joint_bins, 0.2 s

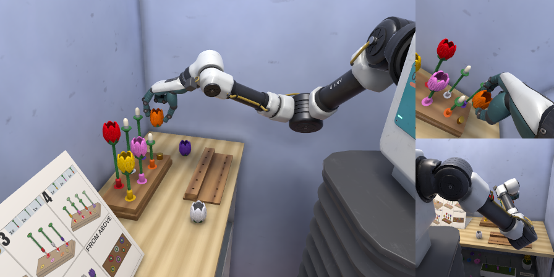R joints 12 41 108 21 -66 27, 528 -444 201, 27 -8 -96, 93 -24 28, 39, tips 15 20 124, 23 74 125, 6 74 125, -10 41 61, -21 39 56. Torso joints 418. Base. Camera 413 431 597, -4 -88 -48, -100 3 3

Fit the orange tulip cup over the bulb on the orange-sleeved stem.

142 105 125 113 115 116 64 128 128 128 128 128 128 128 128 128 128 128 128 128 128 128 128 128 128 128
